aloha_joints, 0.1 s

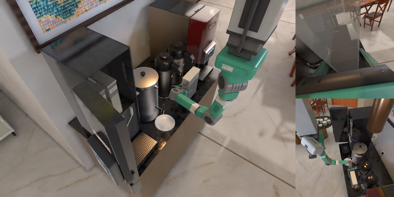R joints -46 1 -36 87 -63 -82 88, 261 380 154, 90 0 -44, 0 -100 0, 87. Torso joints 492. Base. Camera -841 -151 1396, 49 44 -75, 62 -78 -5
[-0.795, 0.017, -0.629, 1.526, -1.106, -1.428, 1.534, 0.79, 0.492, 0.000, 0.000, 0.000]

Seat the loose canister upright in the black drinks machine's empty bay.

[-0.791, 0.018, -0.625, 1.523, -1.105, -1.420, 1.533, 0.51, 0.492, 0.000, 0.000, 0.000]
